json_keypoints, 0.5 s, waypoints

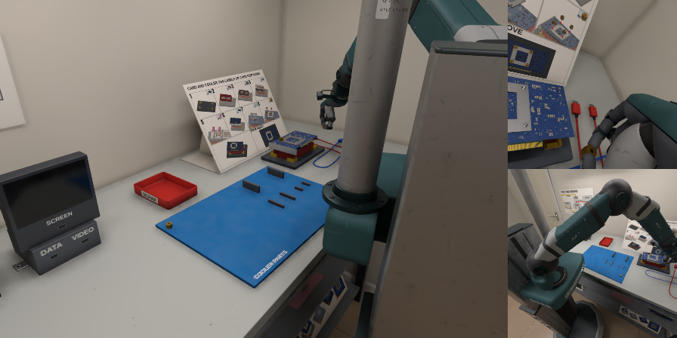R 645 358 102, 0 0 -100, 86 50 0, 2, tips 18 34 106, 19 57 108, 6 45 63. Base. Camera -494 140 478, 83 36 -43, 40 -91 2
{"arm": {"points": [644.6, 358.1, 221.8, 635.1, 352.3, 101.8, 654.3, 363.5, 101.8], "thumb": [18.3, 33.7, 106.2], "index": [19.1, 57.2, 108.2], "middle": [6.2, 44.6, 63.2]}, "base": [0.0, 0.0, 0.000]}

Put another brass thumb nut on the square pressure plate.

{"arm": {"points": [646.1, 356.4, 221.7, 637.6, 351.2, 101.7, 654.8, 361.3, 101.7], "thumb": [18.5, 36.8, 104.8], "index": [19.6, 53.1, 106.1]}, "base": [0.0, 0.0, 0.127]}
